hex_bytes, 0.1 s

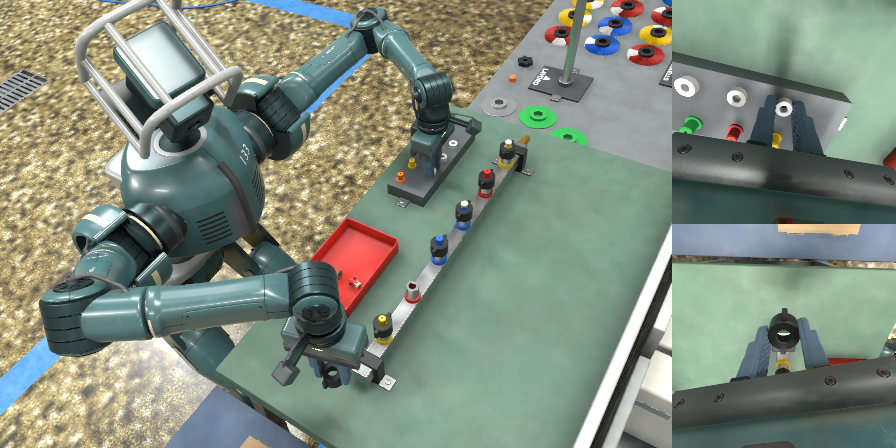R -97 831 450, 0 100 0, -94 0 34, 31. L 108 941 988, 0 100 1, -55 0 -83, 18. Base. Camera 986, -8 74 67, 99 11 0

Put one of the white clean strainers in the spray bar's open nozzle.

800800800800800800FFF8007FE7D6800800800E2C800800800
